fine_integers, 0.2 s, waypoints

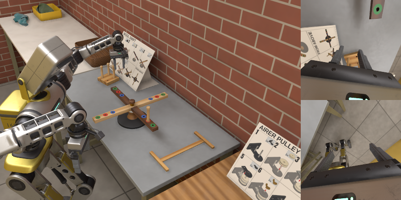R 322 -297 285, 0 0 -100, 0 -100 0, 110. L 284 629 182, 0 0 -100, -93 -37 0, 44. Base. Camera 645 -1078 1093, -8 83 -56, 100 10 1
32151,-29691,28464,-31408,-8,-10,11000,28371,62922,18230,25981,-17622,56,4418,0,0,0

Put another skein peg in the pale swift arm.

32158,-29689,28461,-31413,-8,-6,11000,25894,67647,17523,26229,-17309,20,4418,0,-6,2
